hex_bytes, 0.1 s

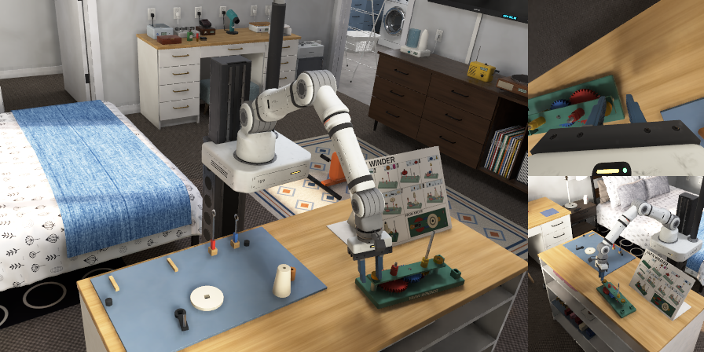R 364 863 1078, 19 98 -12, -96 16 -22, 36. Base. Camera 1811, 4 47 88, 100 -8 0

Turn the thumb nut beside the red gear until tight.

7B57F97F6800800800ADC800800800
